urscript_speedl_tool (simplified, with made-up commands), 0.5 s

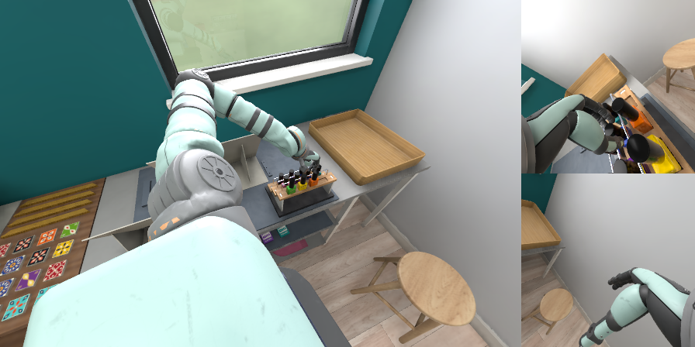R 507 116 -16, 0 100 0, 86 0 50, 81, tips 13 -10 103, 18 89 104, 3 90 105. L 158 518 443, -1 100 -2, -86 -2 -51, 24, tips 13 -21 105, 18 -57 106, 3 -57 105. Base. Head 60 48. Camera 674, -4 76 65, 100 5 0

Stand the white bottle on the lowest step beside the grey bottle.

right: speedl(in_tool([0.000, 0.001, 0.000, 0.00, 0.00, 0.00]), a=5)
right: rq_move(0)
right: set_thumb([0.000, 0.000, 0.000])
right: set_index([0.000, 0.000, 0.000])
right: set_middle([0.000, 0.000, 0.000])
left: speedl(in_tool([-0.009, 0.048, -0.091, -0.01, 0.00, 0.33]), a=5)
left: rq_move(164)
left: set_thumb([0.000, 0.003, -0.002])
left: set_index([0.000, -0.005, -0.001])
left: set_middle([0.002, -0.005, 0.000])
set_base([0.000, 0.000, 0.000])
set_head([0.00, 0.00])
